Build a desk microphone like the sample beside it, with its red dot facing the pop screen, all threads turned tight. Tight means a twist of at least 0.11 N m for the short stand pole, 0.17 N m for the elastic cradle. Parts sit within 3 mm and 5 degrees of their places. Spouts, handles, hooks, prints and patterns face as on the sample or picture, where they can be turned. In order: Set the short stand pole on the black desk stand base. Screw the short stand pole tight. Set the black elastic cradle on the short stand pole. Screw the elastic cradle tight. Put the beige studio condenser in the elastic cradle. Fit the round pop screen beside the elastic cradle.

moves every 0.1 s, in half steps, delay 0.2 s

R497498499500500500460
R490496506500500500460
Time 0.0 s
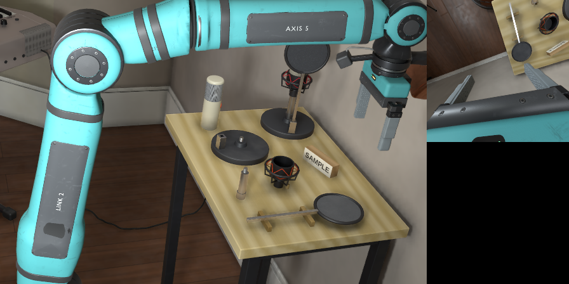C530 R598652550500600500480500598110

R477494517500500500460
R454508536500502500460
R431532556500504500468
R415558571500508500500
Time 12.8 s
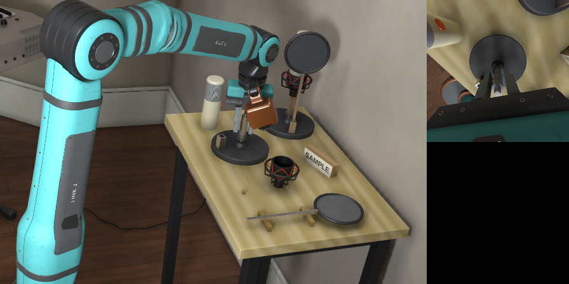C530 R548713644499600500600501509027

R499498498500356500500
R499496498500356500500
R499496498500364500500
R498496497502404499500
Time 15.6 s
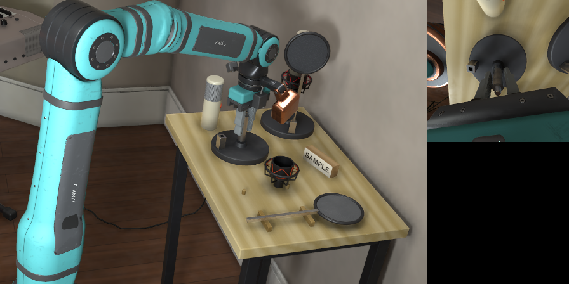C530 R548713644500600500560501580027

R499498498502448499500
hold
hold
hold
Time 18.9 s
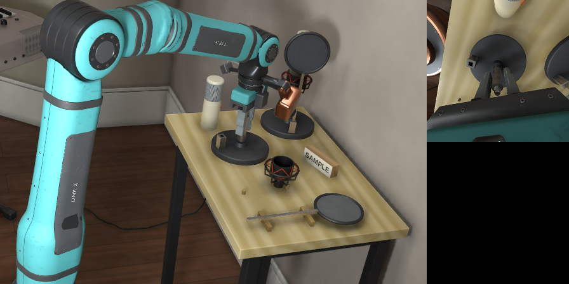C530 R548713645500600500542500591027

R499498498502530499500
R499498498502588499500
R499498498502628499500
R499498498502642499500
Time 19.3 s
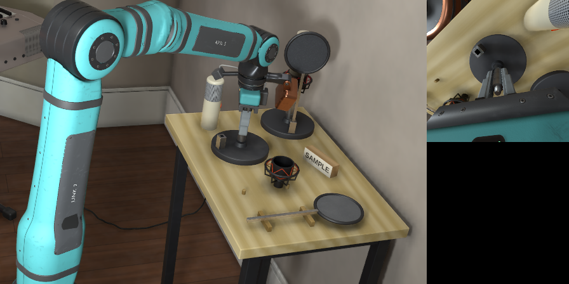C530 R548713644500600500503501600018

R499498498500644500500
R499498498500644500500
R499498498500644500500
R499498498499638498500
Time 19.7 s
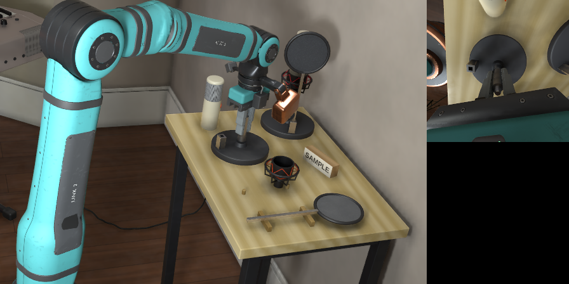C530 R548713644500600500574500567017

R499498498499612498500
R499498498500582500500
R501498497500558500500
R501498497499550498500
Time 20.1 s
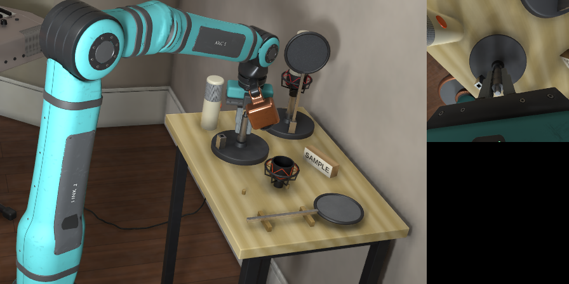C530 R548713644500600500600500495017

R501498497499546498500
R499498498499544498500
R499498498500532500500
R499498498500514500510
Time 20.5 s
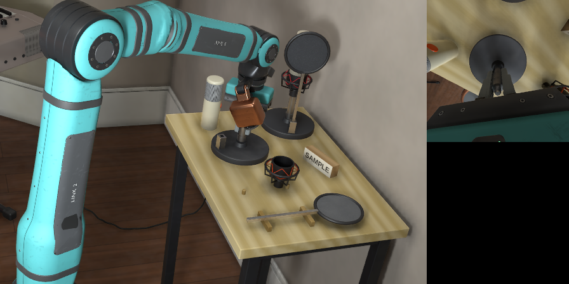C530 R548713644500600500593500463017

R501498497500464500500
R499498498499414498500
R499496498499376498500
R499496498499360498500
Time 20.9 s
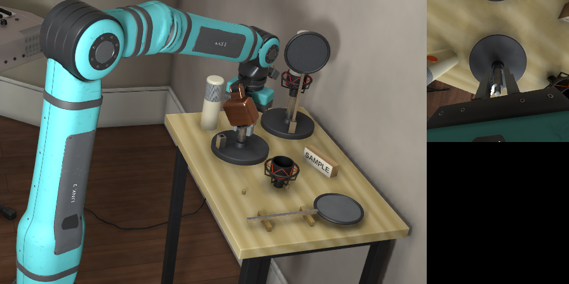C530 R548714644499600500589501454027

R499496498500356500500
R498498497500356500500
R498498497500356500500
R498498497502356499500
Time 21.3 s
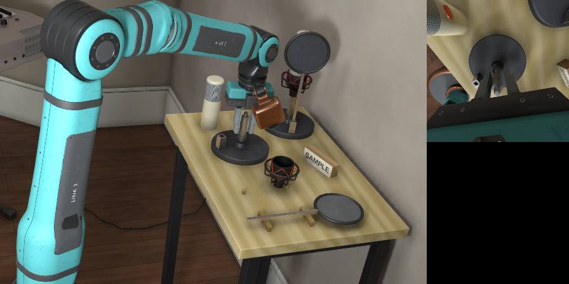C530 R548713645500600499599500517027

R499496498502356499500
R499496498502362499500
R499496498500398500500
R499498498500450500473
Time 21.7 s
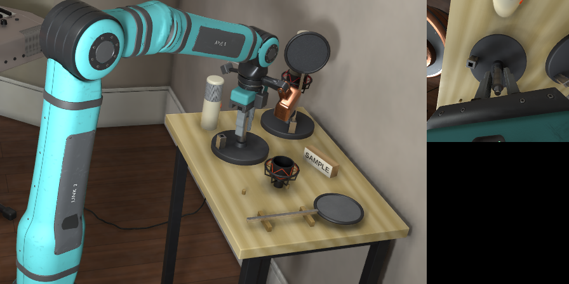C530 R548714644500600500544500590027

R499498498500522500500
R499498498500584500500
R499498498500624500500
R499498498500640500500
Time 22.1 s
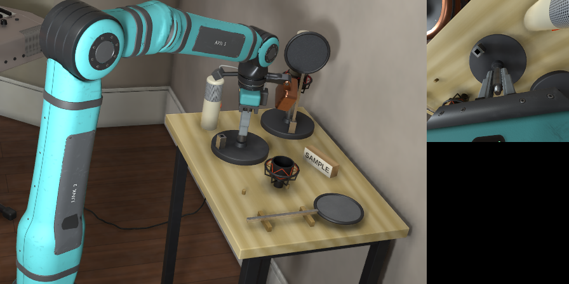C530 R548713644500600500505500600017

R499498498500644500500
R499498498500644500500
R499498498500644500500
R499498498500644500500
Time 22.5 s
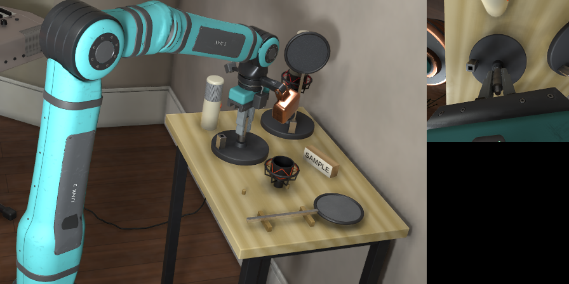C530 R548714644500600500572500569017

R499498498500644500500
R499498498500638500500
R499498498500602500500
R499498498500556500500
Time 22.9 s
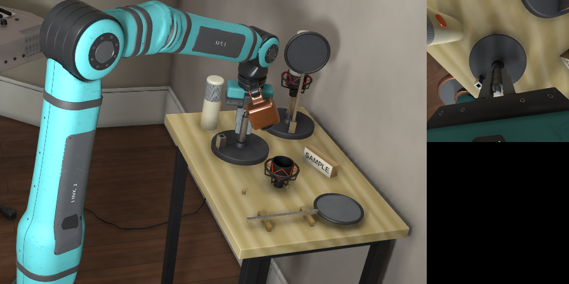C530 R548714644500600500600500503017

hold
hold
hold
R499498498500454500510
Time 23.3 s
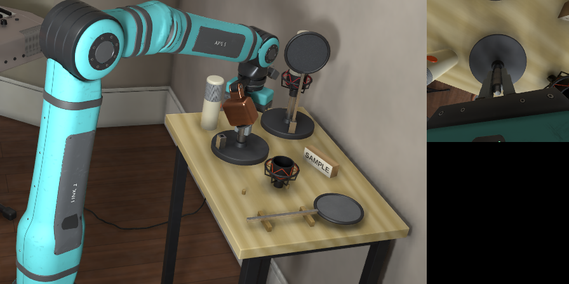C530 R548714644500600500587500450017

R499498498500408500500
R499498498500370500500
R499496498500358500500
R499496498502356499500
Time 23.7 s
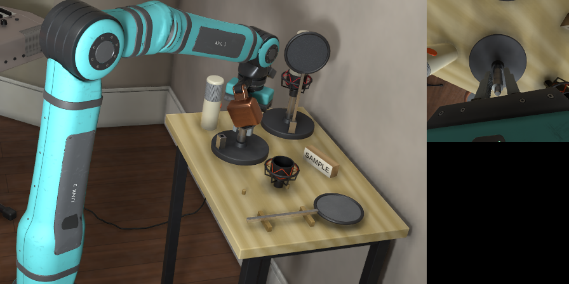C530 R548714644500600500595500469027

R499496498502356499500
R499498498502356499500
R499496498500356500500
R499498498500356500500
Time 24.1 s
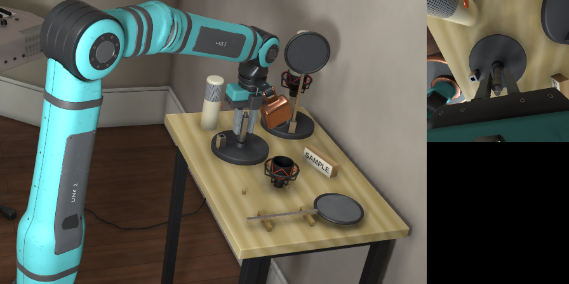C530 R548714644500600500587500549027

R499496498500364500500
R498498497502404499500
R498496497502456499473
R498498497502530499500
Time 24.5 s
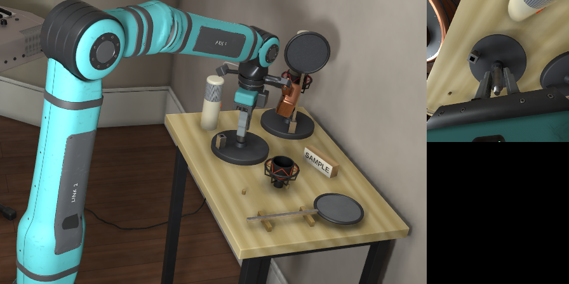C530 R548714645500600499532501595027

R499498498500588500500
R499498498500628500500
R499498498500642500500
R499498498500644500500
